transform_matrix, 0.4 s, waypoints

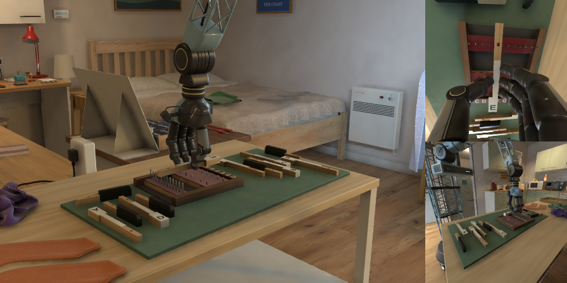R 783 65 93, 7 -3 -100, 93 -37 8, 8, tips 0 -16 176, 30 15 178, 0 15 178, -30 15 178. Camera 144 1132 473, 46 -85 -26, -88 -47 0
matrix: 0.366 0.928 0.071 0.783 0.930 -0.365 -0.028 0.065 -0.001 0.076 -0.997 0.093; gripper: 0.008; thumb: 0.000 -0.016 0.176; index: 0.030 0.015 0.178; middle: 0.000 0.015 0.178; ring: -0.030 0.015 0.178

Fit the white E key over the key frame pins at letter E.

matrix: 0.371 0.926 0.066 0.783 0.929 -0.370 -0.030 0.065 -0.004 0.073 -0.997 0.091; gripper: 0.000; thumb: 0.000 -0.006 0.173; index: 0.030 0.011 0.176; middle: 0.000 0.011 0.176; ring: -0.030 0.011 0.176
